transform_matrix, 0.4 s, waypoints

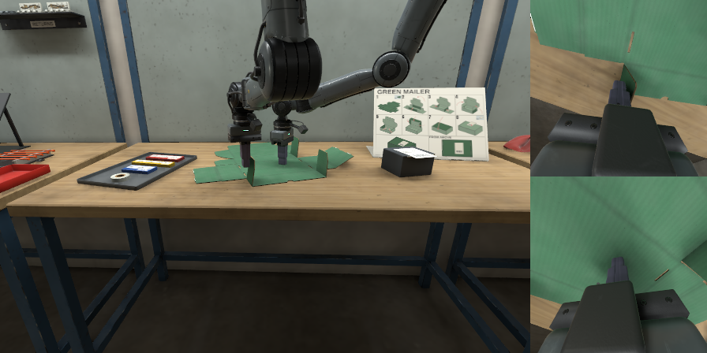R 405 11 15, 0 0 -100, 58 -81 0, 0. L 300 204 65, 0 0 -100, -16 -99 0, 0. Base. Camera -485 511 323, 85 -40 -34, -44 -90 -2
right matrix: 0.811 0.585 0.002 0.405 0.585 -0.811 -0.002 0.011 0.001 0.002 -1.000 0.015; gripper: 0.000
left matrix: 0.987 -0.161 0.003 0.300 -0.161 -0.987 -0.002 0.204 0.003 0.002 -1.000 0.065; gripper: 0.000
base: 0.000 0.000 0.000

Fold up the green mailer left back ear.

right matrix: 0.812 0.584 0.001 0.403 0.584 -0.812 0.000 0.011 0.001 0.001 -1.000 0.007
left matrix: 0.987 -0.161 0.001 0.352 -0.161 -0.987 0.000 0.277 0.001 0.000 -1.000 0.068
